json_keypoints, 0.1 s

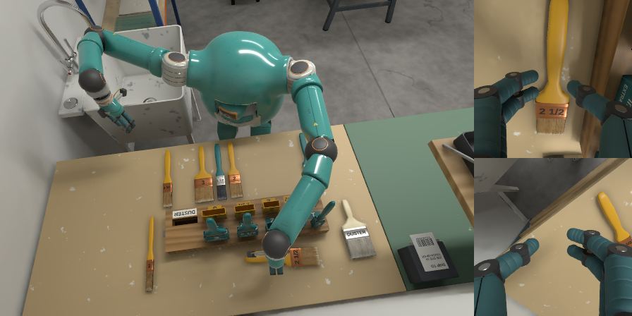R 286 -421 180, 1 0 -100, 33 94 0, 34, tips 0 -26 145, 12 25 146, -12 25 146. L 673 198 54, -1 6 -100, -98 -18 0, 35, tips 0 26 145, 12 -26 146, -12 -25 146. Base. Camera 816 136 1010, -46 -11 -88, -14 99 -5
{"right": {"points": [284.4, -420.8, 300.3, 276.6, -446.3, 180.2, 294.7, -395.3, 180.4], "thumb": [0.0, -26.1, 145.0], "index": [11.5, 24.9, 146.1], "middle": [-11.5, 25.4, 146.2]}, "left": {"points": [674.3, 191.0, 174.2, 645.8, 193.0, 54.5, 699.5, 203.0, 54.3], "thumb": [0.0, 26.2, 145.4], "index": [11.5, -25.7, 146.4], "middle": [-11.5, -25.4, 146.4]}, "base": [0.0, 0.0, 0.000]}

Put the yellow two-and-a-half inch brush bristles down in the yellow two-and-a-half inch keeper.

{"right": {"points": [284.2, -420.9, 300.6, 276.3, -446.4, 180.5, 294.4, -395.4, 180.7], "thumb": [0.0, -25.4, 145.1], "index": [11.5, 25.0, 146.1], "middle": [-11.5, 24.7, 146.1]}, "left": {"points": [673.9, 191.0, 156.2, 645.7, 193.0, 36.3, 699.7, 202.9, 36.4], "thumb": [0.0, 26.5, 145.5], "index": [11.5, -25.8, 146.3], "middle": [-11.5, -26.0, 146.3]}, "base": [-0.2, 0.0, 0.000]}
